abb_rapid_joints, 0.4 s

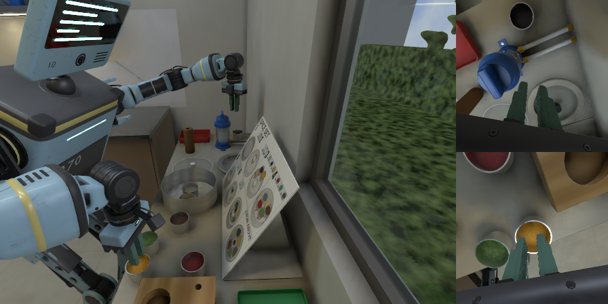R joints 131 58 -103 122 -88 83 -117, 435 -259 67, 0 0 -100, 0 -100 0, 15. L joints 133 58 -87 72 92 -106 80, 560 471 206, 0 1 -100, 90 -43 0, 15. Torso joints 364. Base. Camera 718 -585 522, -16 88 -46, 99 17 -2
T_ROB_R: MoveAbsJ [130.5,57.8,-103.4,121.9,-87.8,83.2,-116.6], vmax, fine, tool0;
T_ROB_R: g_MoveTo 15.3;
T_ROB_L: MoveAbsJ [133.4,57.9,-86.8,72.5,92.1,-106.1,79.8], vmax, fine, tool0;
T_ROB_L: g_MoveTo 15.1;
Set_torso [363.8];
Set_base [0.0,0.0,0.0];

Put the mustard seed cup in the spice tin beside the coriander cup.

T_ROB_R: MoveAbsJ [130.7,57.8,-103.3,121.9,-87.7,83.4,-116.6], vmax, fine, tool0;
T_ROB_L: MoveAbsJ [129.7,61.1,-89.7,64.7,89.8,-99.8,78.7], vmax, fine, tool0;
Set_torso [362.8];
Set_base [-0.1,-0.1,0.0];
